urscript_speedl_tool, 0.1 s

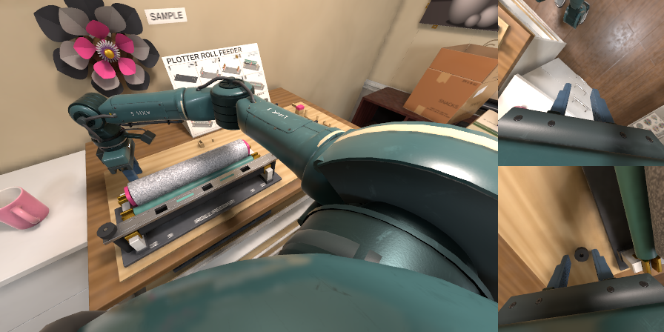R -331 396 352, 0 100 0, 37 0 -93, 41. L -447 248 -102, 0 100 0, -42 0 -91, 37. Base. Head -45 45. Camera 1295, 0 71 71, 100 0 0

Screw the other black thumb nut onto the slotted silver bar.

speedl(in_tool([-0.024, 0.004, 0.060, -0.08, -0.03, -0.35]), a=5) # right
rq_move(161) # right
speedl(in_tool([0.000, 0.000, 0.000, 0.00, 0.00, 0.00]), a=5) # left
rq_move(169) # left
set_base([0.000, 0.000, 0.00])
set_head([0.00, 0.00])
